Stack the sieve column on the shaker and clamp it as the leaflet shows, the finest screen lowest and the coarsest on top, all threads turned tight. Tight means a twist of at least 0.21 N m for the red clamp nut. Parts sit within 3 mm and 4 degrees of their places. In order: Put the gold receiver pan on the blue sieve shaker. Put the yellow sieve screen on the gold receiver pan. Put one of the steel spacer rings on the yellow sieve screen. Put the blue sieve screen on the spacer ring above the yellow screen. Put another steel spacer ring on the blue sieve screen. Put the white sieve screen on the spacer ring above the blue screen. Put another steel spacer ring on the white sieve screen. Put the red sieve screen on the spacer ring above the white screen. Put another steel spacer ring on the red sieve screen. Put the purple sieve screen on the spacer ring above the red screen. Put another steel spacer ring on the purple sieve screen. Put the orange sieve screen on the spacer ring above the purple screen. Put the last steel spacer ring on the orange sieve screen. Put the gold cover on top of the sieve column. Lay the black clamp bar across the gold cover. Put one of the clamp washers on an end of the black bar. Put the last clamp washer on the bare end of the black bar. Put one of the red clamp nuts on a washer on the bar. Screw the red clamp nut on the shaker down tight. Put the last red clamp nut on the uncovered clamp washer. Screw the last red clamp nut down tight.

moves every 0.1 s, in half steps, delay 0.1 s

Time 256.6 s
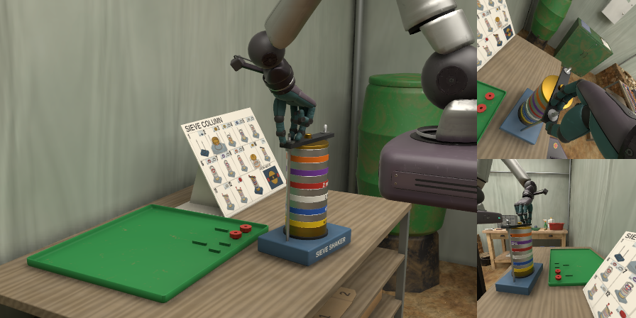C513 R528564581499600505563497578032t515524624i524571625m506570625r490541561l479539555e559445523

Ri500497501r500500502
Rr500500502l500500503
Rr500500502
Rm500501501r500500502
hold
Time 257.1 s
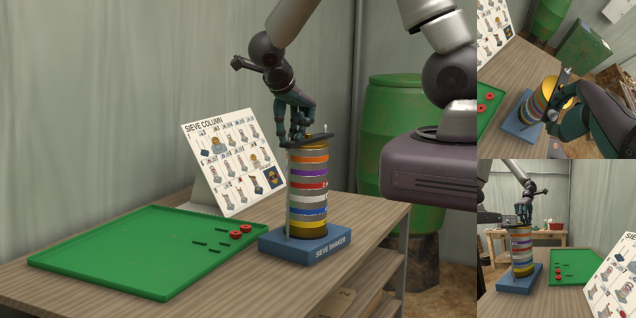C513 R528564581499600505563497578030t515525624i524569626m507571625r490541565l479539559e559445523

Rr500499502
Rm500500501
R503488498
R502476499
R500462500m500499500
R496458505
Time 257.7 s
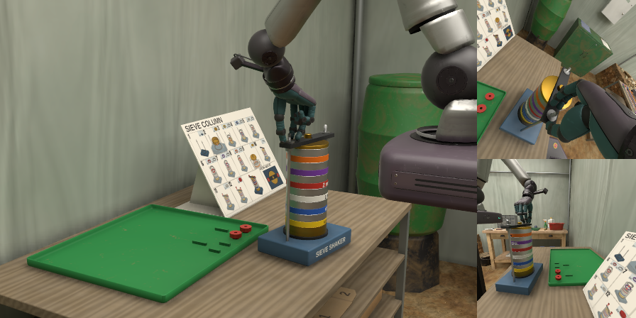C513 R528563581499600505563497578030t515525624i524569626m507571626r490540566l479539559e560445522

R480472517500502500500m500498499
R463496530500506500500
R443530545500512500500
R432558556500520500500
